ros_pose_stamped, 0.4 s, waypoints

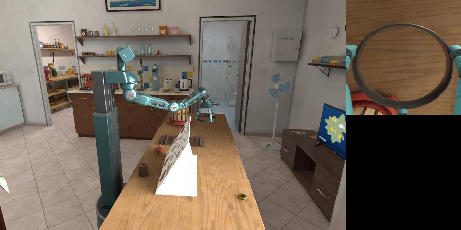R 669 206 106, 0 0 -100, -62 -78 0, 148, tips 0 -89 149, 77 45 150, -77 44 149. Base. Camera 530 -1554 635, -8 96 -28, 100 8 0
pose: {position: {x: 0.6690, y: 0.2065, z: 0.1055}, orientation: {x: 0.944, y: -0.329, z: 0.002, w: 0.001}}
gripper: {position: 0.1478}
thumb: {thumb_x: 0.0000, thumb_y: -0.0895, thumb_z: 0.1487}
index: {index_x: 0.0771, index_y: 0.0445, index_z: 0.1497}
middle: {middle_x: -0.0769, middle_y: 0.0444, middle_z: 0.1494}
base: {forward: 0.0000, left: 0.0000, turn_left: 0.000}

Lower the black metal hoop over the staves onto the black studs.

pose: {position: {x: 0.6294, y: 0.3069, z: 0.1435}, orientation: {x: 0.978, y: -0.209, z: -0.002, w: -0.002}}
gripper: {position: 0.1466}
thumb: {thumb_x: 0.0000, thumb_y: -0.0740, thumb_z: 0.1535}
index: {index_x: 0.0516, index_y: 0.0304, index_z: 0.1573}
middle: {middle_x: -0.0540, middle_y: 0.0315, middle_z: 0.1566}
